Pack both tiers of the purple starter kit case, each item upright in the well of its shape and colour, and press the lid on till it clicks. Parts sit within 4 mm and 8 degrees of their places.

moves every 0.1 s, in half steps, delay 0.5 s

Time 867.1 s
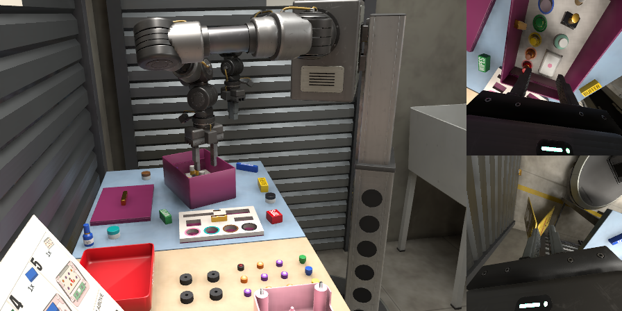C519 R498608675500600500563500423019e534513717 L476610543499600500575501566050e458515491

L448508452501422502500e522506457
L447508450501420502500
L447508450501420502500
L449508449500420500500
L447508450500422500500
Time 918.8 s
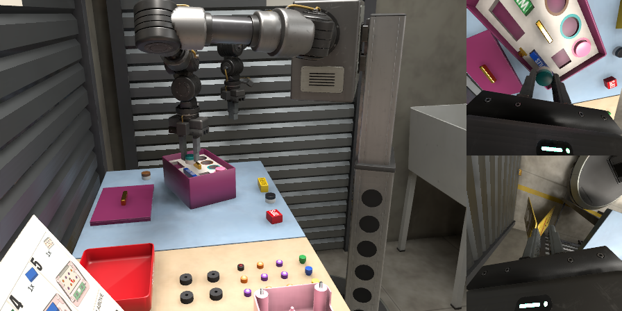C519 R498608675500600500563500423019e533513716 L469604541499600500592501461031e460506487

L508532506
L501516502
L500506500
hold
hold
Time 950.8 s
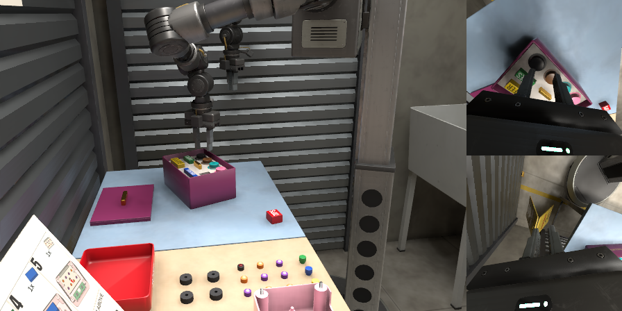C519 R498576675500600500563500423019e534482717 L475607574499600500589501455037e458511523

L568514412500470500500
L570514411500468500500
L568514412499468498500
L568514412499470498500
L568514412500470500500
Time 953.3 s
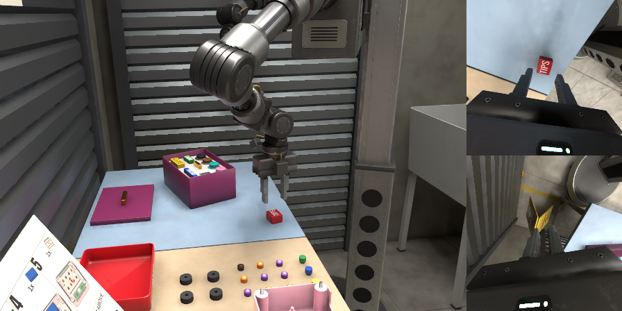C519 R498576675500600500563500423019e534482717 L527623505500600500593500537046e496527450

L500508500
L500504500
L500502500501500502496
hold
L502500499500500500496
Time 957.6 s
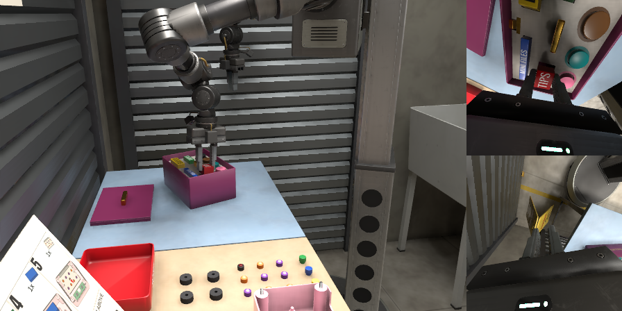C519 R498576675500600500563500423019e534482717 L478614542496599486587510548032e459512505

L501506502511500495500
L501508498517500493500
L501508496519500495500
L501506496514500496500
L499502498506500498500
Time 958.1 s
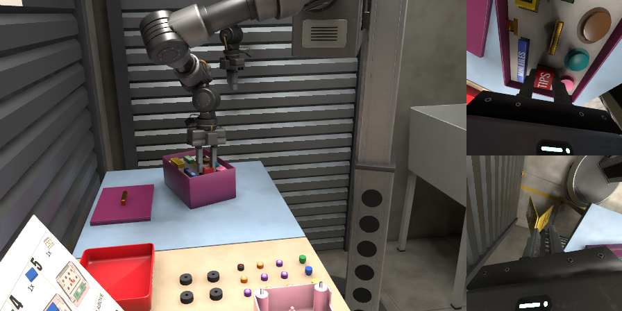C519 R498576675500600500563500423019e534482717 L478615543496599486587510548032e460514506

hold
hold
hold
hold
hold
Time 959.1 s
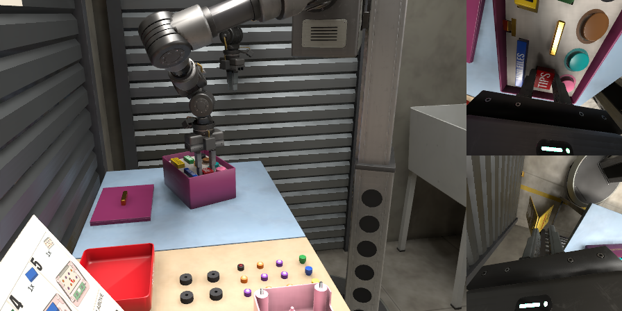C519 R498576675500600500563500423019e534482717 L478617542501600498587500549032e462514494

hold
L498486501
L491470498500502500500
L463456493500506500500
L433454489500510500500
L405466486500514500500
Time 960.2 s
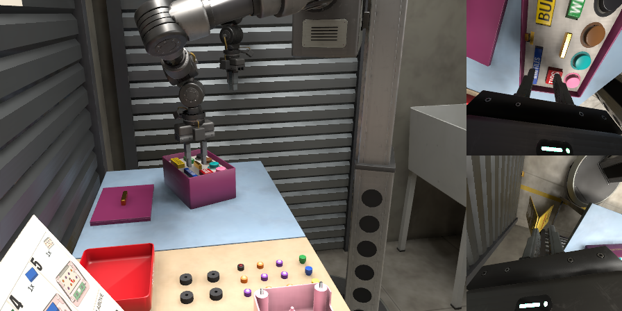C519 R498576675500600500563500423019e534482717 L468608541500600499590500544037e461507491

L388516482501520502500
L390524481501518502500
L407536485501514502500
L430544487500512500500
L459542494501508502497
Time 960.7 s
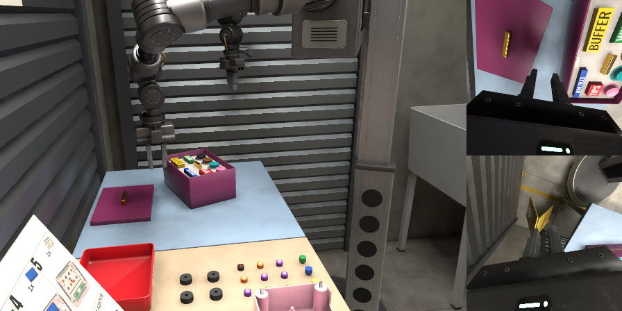C519 R498576675500600500563500423019e534482717 L439609536501600499596500529029e459502492

L482532496
L498518499499500502497
hold
L502500499500500500500
L500500500
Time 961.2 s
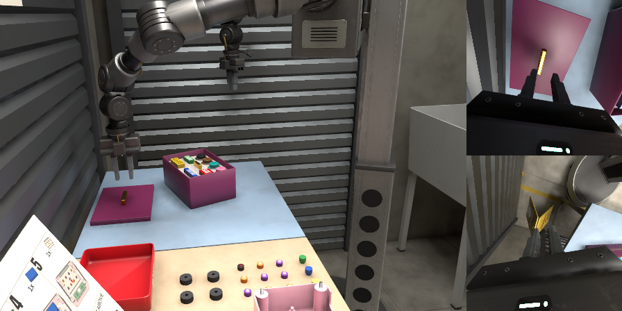C519 R498576675500600500563500423019e534482717 L416617533501600500599499516029e458508506

hold
hold
hold
L502510499
L501522502
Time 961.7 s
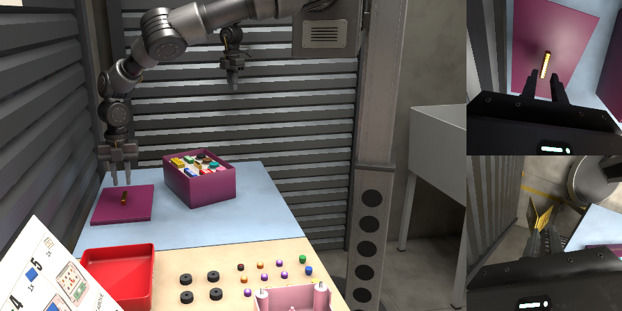C519 R498576675500600500563500423019e534482717 L415620532500600500599500515026e459512510

L501538504
L499548504
L501548504
L501540502
L500528500
L500518500500502500474
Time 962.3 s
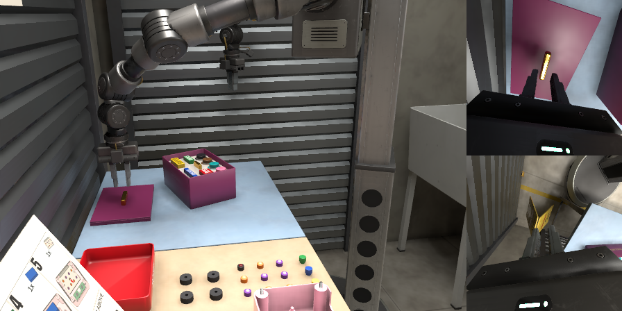C519 R498576675500600500563500423019e534482717 L415622533500600500599500515026e459514511

hold
L500506500
L499502498
hold
hold
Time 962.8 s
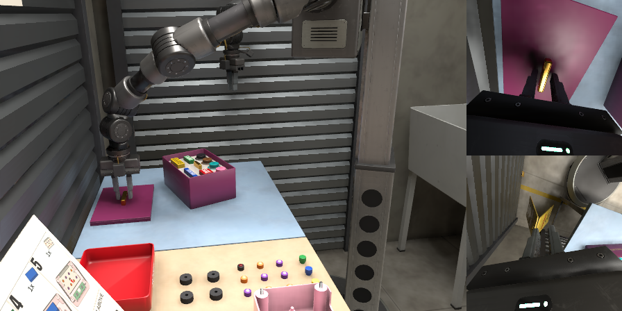C519 R498576675500600500563500423019e534482717 L415633533500600500599500515026e463524519

L499490498
L499474498
L500446500
L503420503500498500500
L513402509500496500500
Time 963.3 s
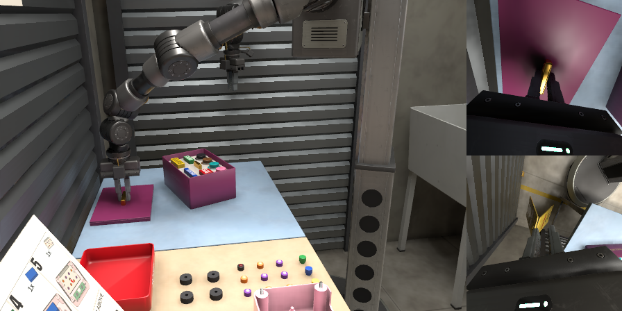C519 R498576675500600500563500423019e534482717 L415634533500600500599500515013e464525521

L525400516500492500500
L544410526500488500500
L559426536502482499500
L574448547501478498500
L584466552499476498500
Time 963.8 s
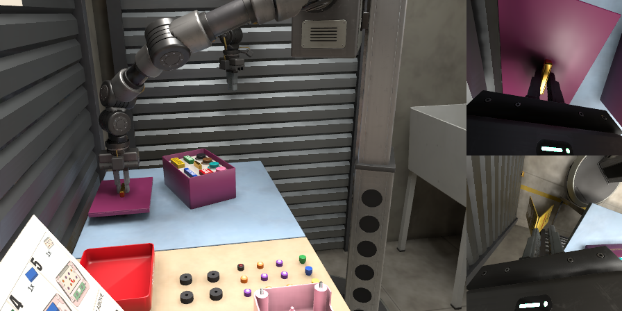C519 R498576675500600500563500423019e534482717 L415624533500600500599500515013e460516513

L589484555499474498500
L587492556500474500500
L577500548500476500500
L562504539500482500500e499510519
L542508526501488498500e499510519
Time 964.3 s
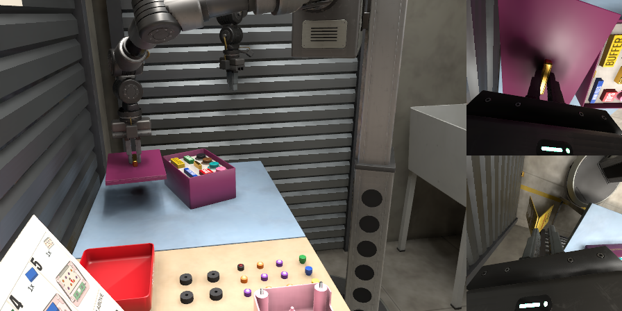C519 R498576675500600500563500423019e534482717 L427604540499600500596500527013e457500499

L524510514501494498500e501510510
L510508506500496500500e501506504
hold
L500498500500500500500
hold
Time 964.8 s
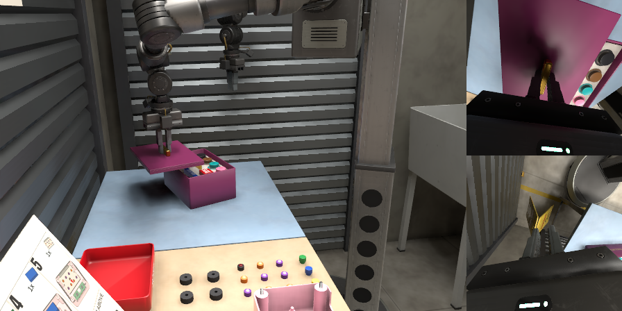C519 R498576675500600500563500423019e534482717 L447602553499600500588501547013e457502501

hold
hold
L513500501
L526500505499500498500
L548500510499502496500
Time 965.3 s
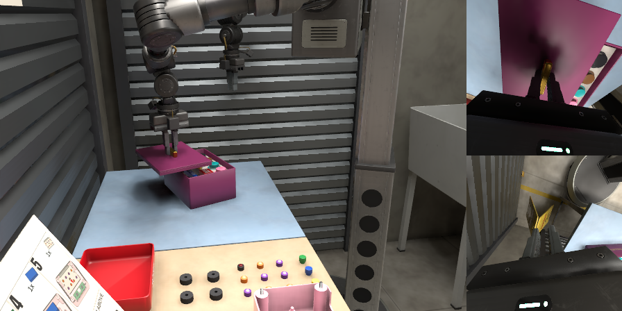C519 R498576675500600500563500423019e534482717 L450604555500600500587500550013e457504503

L564500514498502494500
L568502513498502494500
L561502513498500494500
L546504509499500496500
L531506506499500496500
L515510502
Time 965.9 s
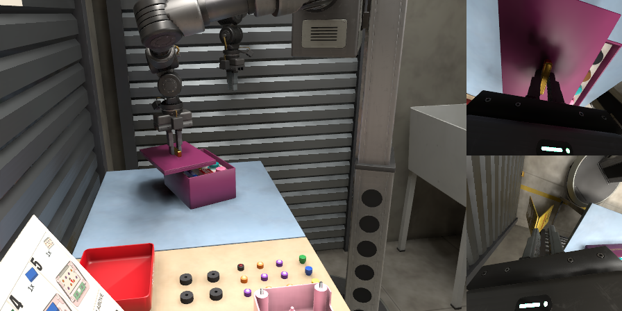C519 R498576675500600500563500423019e534482717 L453604555501600500587499550013e457505504

L506510500
L504506501
L507502502
L507502502499502502500
L506506500497502505500
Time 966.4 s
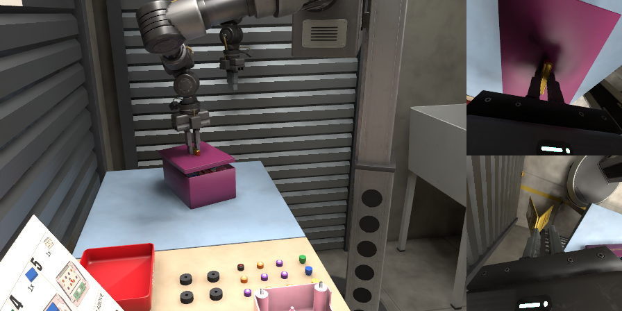C519 R498576675500600500563500423019e534482717 L468605558505600499587497549013e458508506

L508504498497502505500
L507504494
L507504494502500501500
L505508497504500501500
L502510499504500501500
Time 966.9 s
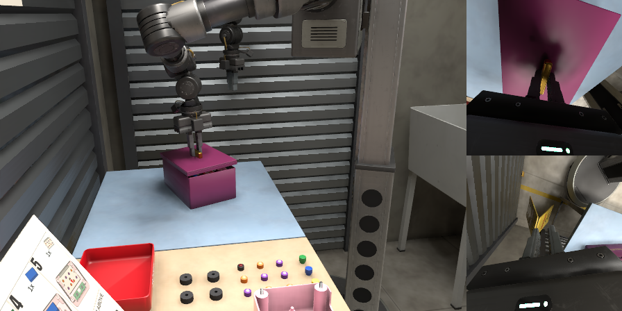C519 R498576675500600500563500423019e534482717 L469607559504600498587497549013e458509507

L501512502504500501500
hold
hold
L502502501
hold
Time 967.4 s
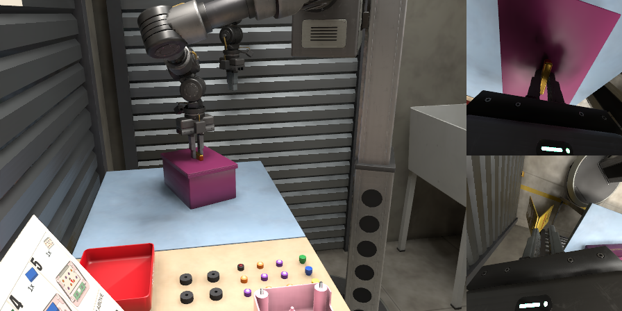C519 R498576675500600500563500423019e534482717 L470609558500600498587501549013e459511507

hold
L502508501
L502514501
L502520501
L502526501
L502532501
L503532503
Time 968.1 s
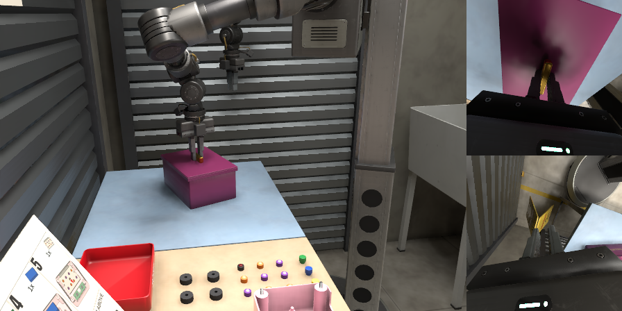C519 R498576675500600500563500423019e534482717 L470610558500600500587500549013e459512506

L504532501
L504530501
hold
hold
hold
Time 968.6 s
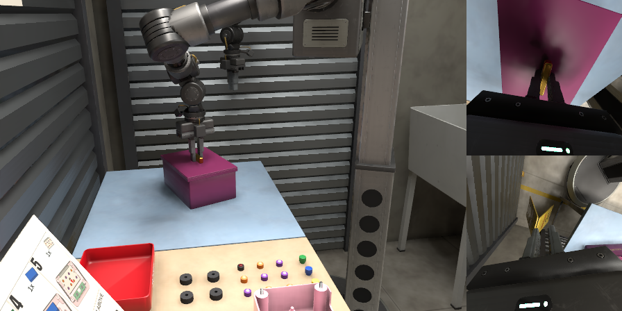C519 R499576675500600500563500423019e534482717 L470611558500600500587500549014e459512506

L504522501
L504512501
L504504501
L503496503
L503494503
hold
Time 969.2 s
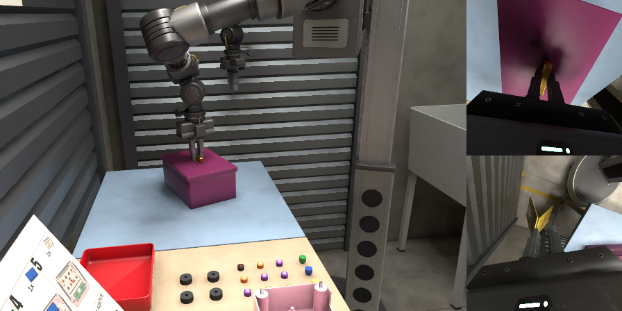C519 R499576675500600500563500423019e534482717 L470611558500600500587500549014e459512506

hold
hold
L503494503500500500510
L503494503500500500505
hold
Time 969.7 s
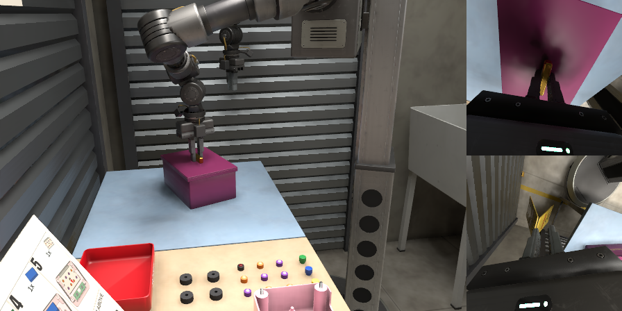C519 R498576675500600500563500423019e534482717 L470611558500600500587500549014e459512506

L502496499
hold
hold
hold
hold
hold
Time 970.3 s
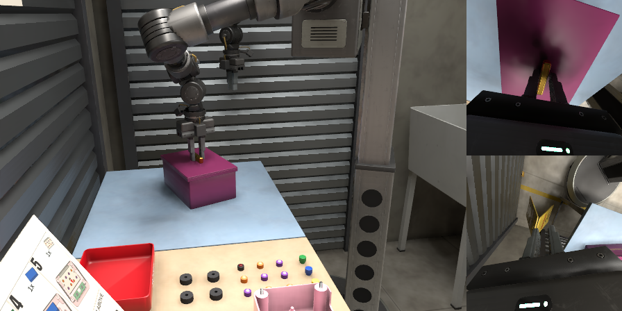C519 R498576675500600500563500423019e534482717 L470610558500600500587500549019e459512506

L500488500
L500472500
L499446498e489458499
L497426490
L489424466
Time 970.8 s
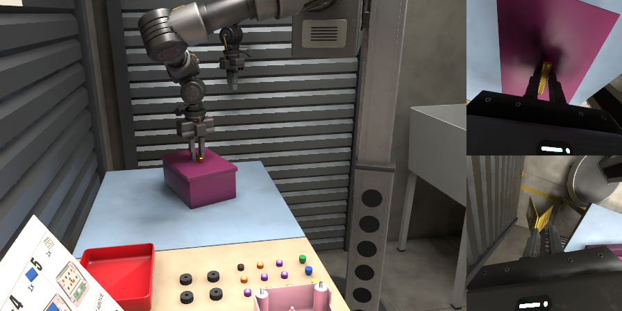C519 R498576675500600500563500423019e534482717 L470611558500600500587500549018e459512506

L483434442500500500540
L480452431499500498540
L481466437499500498540
L485478452500500500540
L490486471498500501527
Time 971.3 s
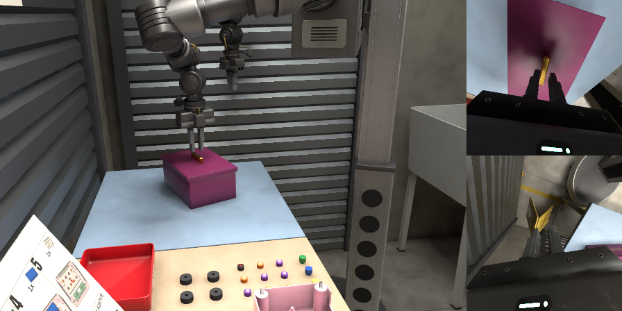C519 R498576675500600500563500423019e534482717 L470601557500600500587500549018e457505504

L495494489
L499498498
hold
hold
hold
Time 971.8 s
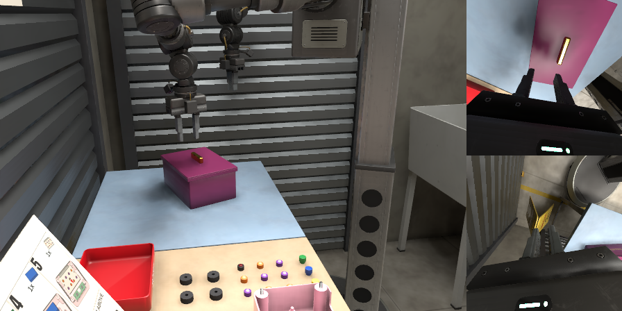C519 R498576675500600500563500423019e534482717 L465589543500600500587500549047e459495488

L500500500
hold
hold
hold
hold
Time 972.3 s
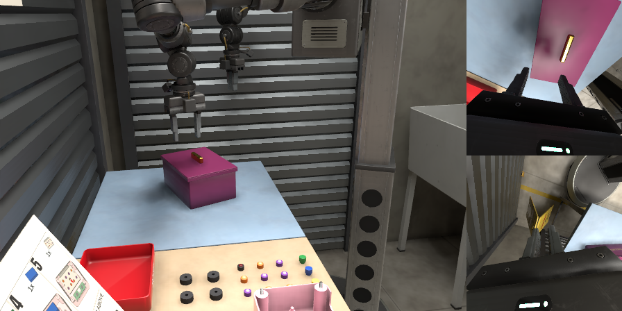C519 R498576675500600500563500423019e534482717 L465588541500600499587500549059e460494487

hold
hold
hold
hold
hold
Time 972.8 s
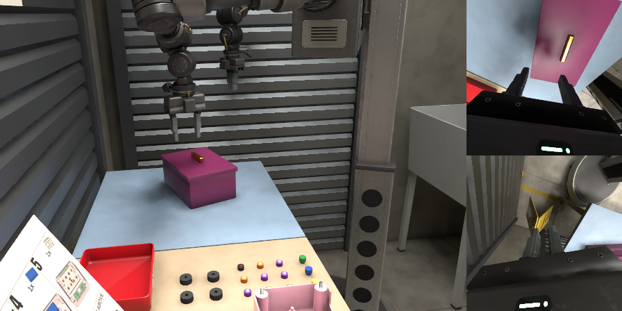C519 R498576675500600500563500423019e534482717 L465588541500600499587500549059e460494487

hold
hold
hold
hold
hold
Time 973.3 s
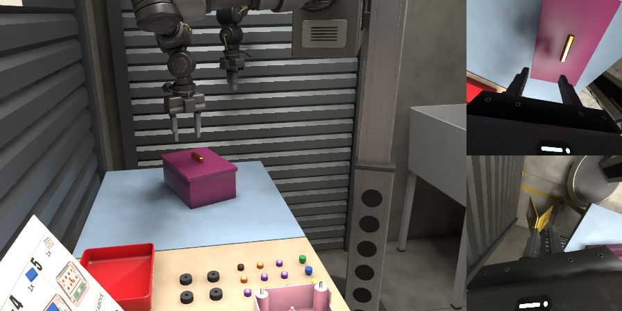C519 R498576675500600500563500423019e534482717 L465588541500600499587500549059e460494487

hold
hold
hold
hold
hold
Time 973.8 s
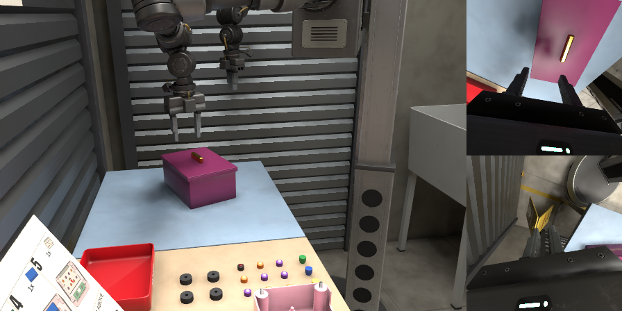C519 R498576675500600500563500423019e534482717 L465588541500600499587500549059e460494487

done
